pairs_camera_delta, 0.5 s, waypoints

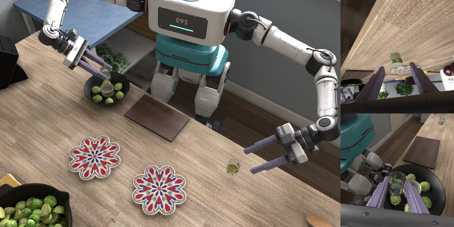R -267 -172 1285, 76 49 43, -25 83 -50, 42. L 276 160 1050, -83 44 35, 14 77 -63, 66. Base. Camera 978, 3 -63 -77

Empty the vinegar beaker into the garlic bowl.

R: position x=+0 y=+5 z=+8 rotation rx=+10.3 ry=+3.0 rz=+7.8 grip=-2 | L: position x=+0 y=+0 z=+0
